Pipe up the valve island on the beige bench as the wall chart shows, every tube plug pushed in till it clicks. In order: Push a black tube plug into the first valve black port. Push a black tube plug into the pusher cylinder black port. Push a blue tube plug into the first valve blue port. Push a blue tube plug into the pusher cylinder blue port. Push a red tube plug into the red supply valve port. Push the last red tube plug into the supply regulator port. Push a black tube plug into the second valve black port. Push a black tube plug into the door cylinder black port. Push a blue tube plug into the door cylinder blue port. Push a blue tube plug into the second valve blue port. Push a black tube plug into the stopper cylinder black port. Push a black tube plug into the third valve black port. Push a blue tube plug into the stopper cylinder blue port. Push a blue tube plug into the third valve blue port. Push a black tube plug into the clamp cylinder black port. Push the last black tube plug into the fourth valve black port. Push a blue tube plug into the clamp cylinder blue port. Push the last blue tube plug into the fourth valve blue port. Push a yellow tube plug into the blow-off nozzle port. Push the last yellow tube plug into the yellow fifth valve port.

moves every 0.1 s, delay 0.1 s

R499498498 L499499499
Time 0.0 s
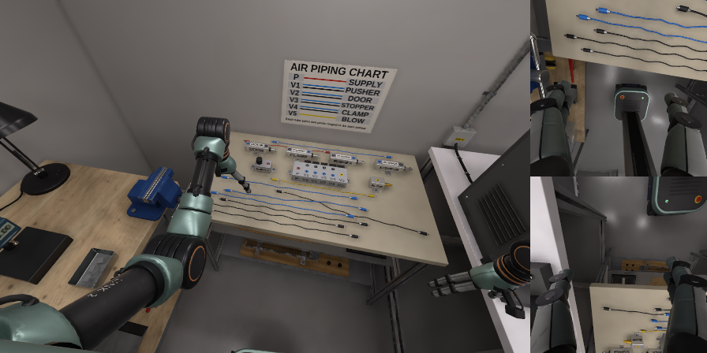C549 R632666292500600500400500510126t500425646i512574647m488574647e634579217 L467651368500600500600500491126t500575645i512426647m488426647e455613291

hold
hold
R499499499
hold
hold
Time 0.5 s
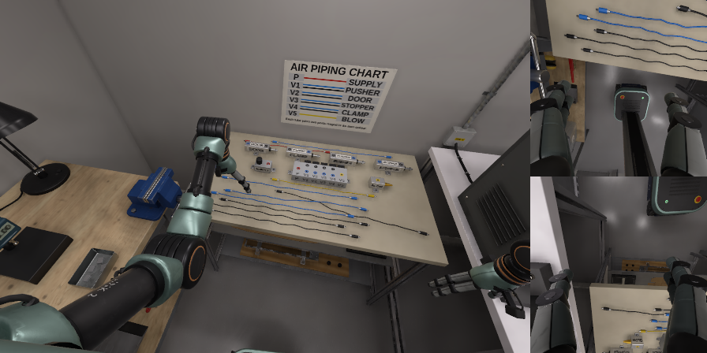C549 R632666292500600500400500510126t500425646i512574647m488574647e634580217 L467651368500600500600500490126t500575645i512426647m488426647e455613291

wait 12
R498497499500501500500t500501500i500499500m500499500 L497499499t500499500i500501500m500501500
R495494502499507500500t500509500i500491500m500491500 L491497498502503500500t500491500i500509500m500509500
R491489506498513500500t500512500i500488500m500488500 L482494496505506499500t500488500i500512500m500512500
R485483510497521501500t500511500i500489500m500489500 L472490495508509498500t500489500i500511500m500511500
R482479513496528501500t500508499i500490499m500490499 L464487495509513498500t500492500i500511500m500511500
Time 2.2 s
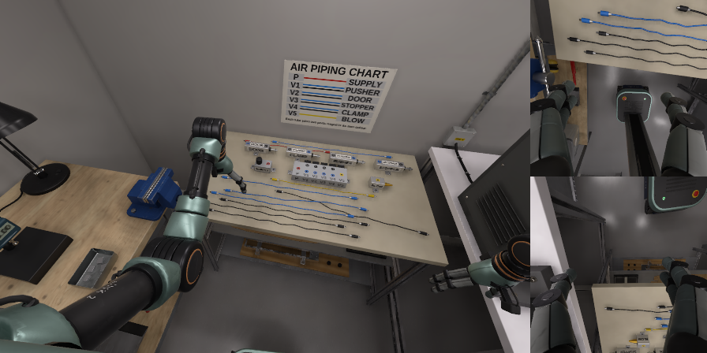C549 R629663294499600498403500524112t500435646i512564647m488564647e632586218 L461649367501600505599500484112t500565646i512436647m488436647e450616288

R480478514495531502500t500507500i500489500m500489500 L461486496509515497500t500493500i500511500m500511500
R480479515495530502500t500506500i500489500m500489500 L461486497509515497500t500494500i500511500m500511500
R481479515496530503500t500506500i500488500m500488500 L462486498509516497500t500494500i500511500m500511500
R481478515497531503500t500507499i500489496m500489496 L463486497508517496500t500493500i500511497m500511497
R482479514497531504500t500508500i500489492m500489492 L464487495506518496500t500493500i500511493m500511493
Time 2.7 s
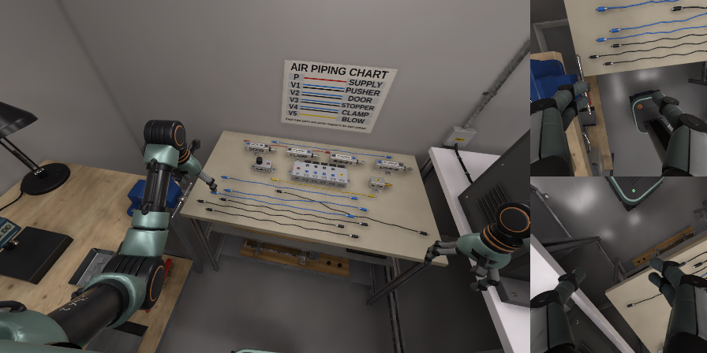C549 R619652302491599492432500573086t500445646i512547647m488547647e626599228 L442642366510597521590500457086t500555646i512452647m488452647e426620282

R481478515497531505500t500508500i500487485m500487485 L463488491504519497500t500492500i500512487m500512487
R481479514498530505500t500509497i500488487m500488487 L466490487502519498500t500492497i500512486m500512486
R481479514498530504500t500509494i500489492m500489492 L467492484501519499500t500491494i500511491m500511491
R483481513499528504500t500509490i500490497m500490497 L472494483500517500500t500491491i500510496m500510496
R485483511500525504500t500512486i500489499m500489499 L477496483498515501500t500490488i500510499m500510499
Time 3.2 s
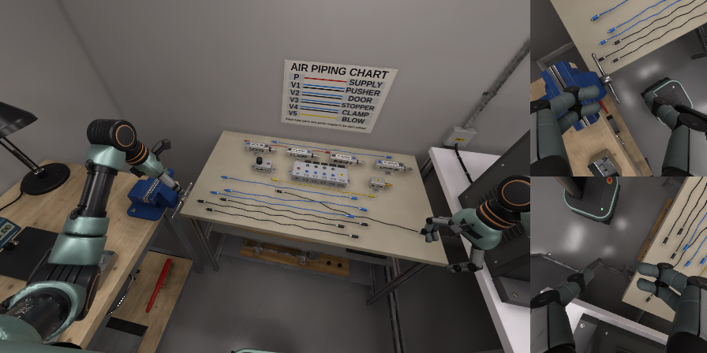C549 R609640311479598496483500598053t500459642i512529631m488529631e623602236 L423636360521596521569501428054t500542642i512471631m488471631e401613275

R489486508500520504500t500511489i500494499m500494499 L483497485498512502500t500489489i500506499m500506499
R493491505500514503500t500508494i500495500m500495500 L488498488499508502500t500491492i500506499m500506499
R496495502t500506498i500497500m500497500 L494499493499504501500t500493497i500504500m500504500
R499498500501502500500t500505500 Lt500494499
R500499499t500505500 Lt500495500i500502500m500502500
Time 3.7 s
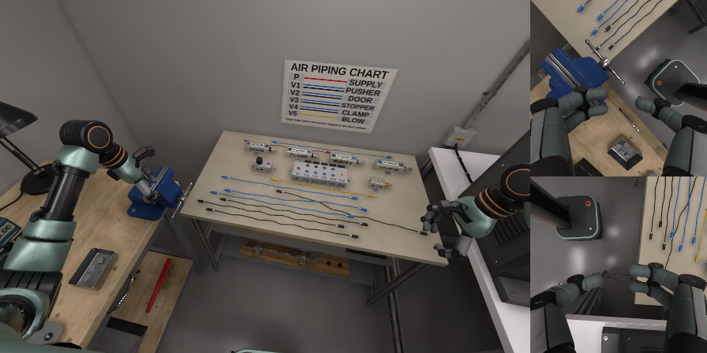C549 R604635315475597502510500600030t500473629i512519631m488519631e623601237 L417636354521597515556500417031t500528629i512480631m488480631e395610273

R500499499500500500500 Lt500497500i500501500m500501500
Rt500507498i500496498m500496498 Lt500495498i500503498m500503498
Rt500501500i500499500m500499500 Lt500497500i500501500m500501500
R500499498t500505498i500496498m500496498 Lt500496499i500503499m500503499
Rt500501501i500502501m500502501 Lt500493498i500505498m500505498
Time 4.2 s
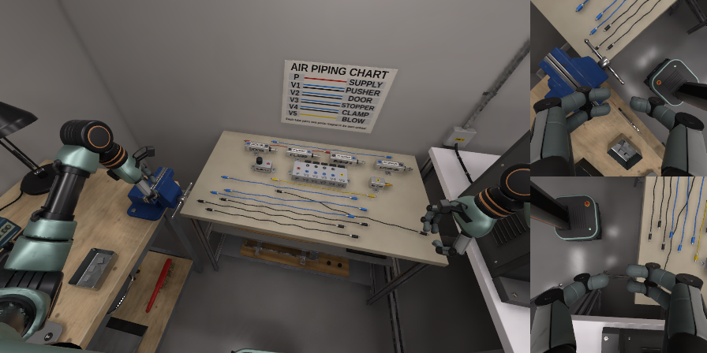C549 R604635315475597503510500599021t500479629i512517630m488517630e623601237 L417636354521597515557500418022t500522629i512483630m488483630e395610273

L500498498t500499500i500501500m500501500
Lt500500501i500497501m500497501
hold
Li500497501m500497501
hold
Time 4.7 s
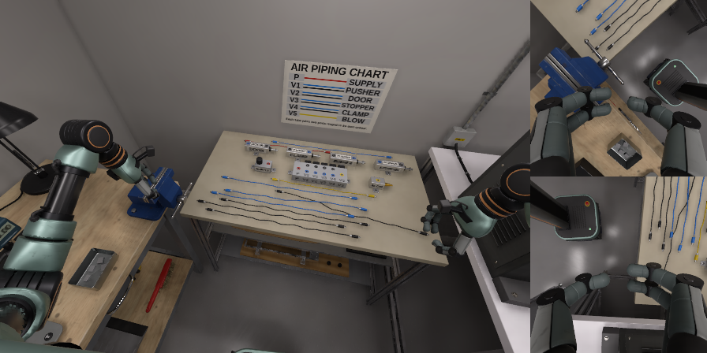C549 R604635315475597503510500599021t500480629i512518631m488518631e623601237 L417636354521597515557500418020t500520629i512482630m488482630e395610273

hold
B502500500
B509499498
B520498496
B531496494
B539495492
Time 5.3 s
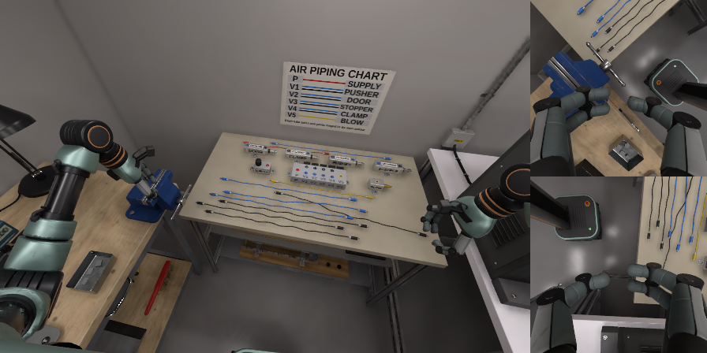C548 R604635316475597503510499599021t500480629i512518631m488518631e624602242 L417635355521597515557500418021t500520629i512482631m488482631e396610278

L501501504500501500500 B547494490
L501500502 B552494489
L500498498500500500500 B557493488
B558493488
B559493488
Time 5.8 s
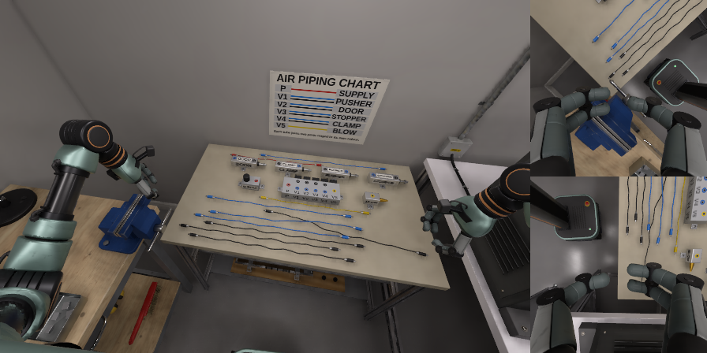C549 R604635315475597503510500599021t500480629i512518631m488518631e624601240 L417636354522597515556500417021t500520629i512482631m488482631e396610276

B557494488
B554494489
B548494490
B540495491
B532496493
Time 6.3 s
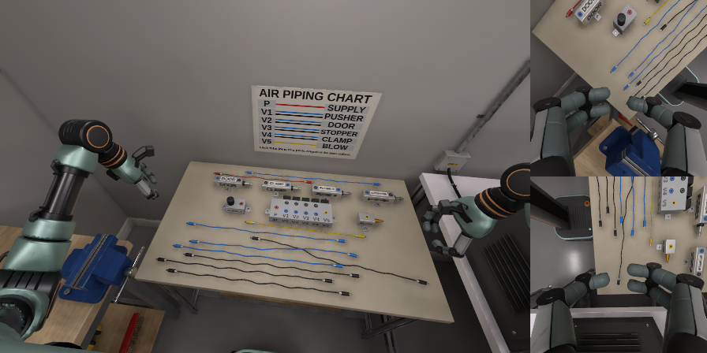C549 R604636314475597502510500599021t500480629i512518631m488518631e624601237 L417636353521597514556500417021t500520629i512482631m488482631e395609273

B523498495
B513499497
L498499497
hold
hold
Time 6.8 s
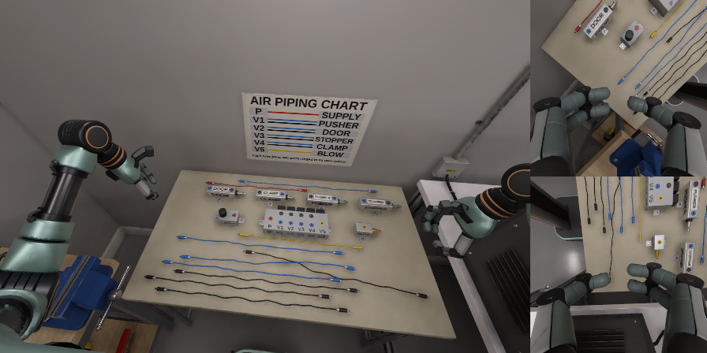C549 R604635314475597503510500599021t500480629i512518631m488518631e624601236 L416635353521597514556500417021t500520629i512482631m488482631e394609271

hold
hold
hold
hold
hold
